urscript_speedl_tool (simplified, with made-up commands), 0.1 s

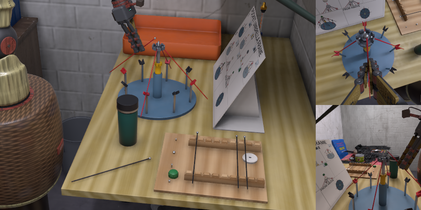R -54 759 1668, 38 91 -14, -36 0 -93, 1. Camera 1831, 1 52 85, 100 -2 0

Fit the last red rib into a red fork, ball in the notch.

speedl(in_tool([-0.028, 0.008, 0.026, 0.08, 0.05, -0.16]), a=5)
rq_move(255)
